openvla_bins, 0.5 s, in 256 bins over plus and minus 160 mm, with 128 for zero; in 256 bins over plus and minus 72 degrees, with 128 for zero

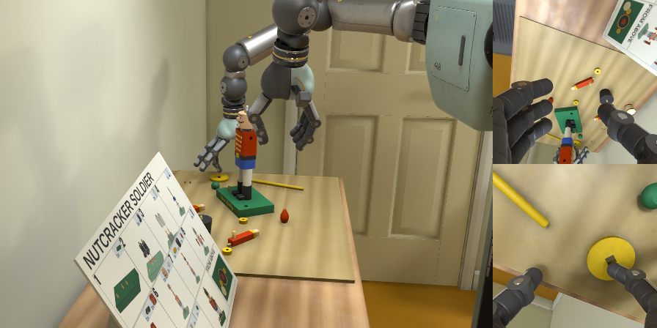R -40 5 1677, -2 95 31, -90 12 -41, 65, tips 0 -42 145, 23 102 129, 0 40 147, -23 102 129. L 63 -51 1050, -7 84 54, -99 3 -17, 45, tips 0 33 145, 23 -30 146, 0 -30 146, -23 -30 146. Base. Camera 590, 2 -95 -32

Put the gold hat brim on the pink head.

126 138 131 129 128 128 133 128 128 128 128 128 128 128 128 128 128 128 128 128 128 128 128 128 128 91 128 128 128 128 128 128 128 128 128 128 128 128 128 128 128
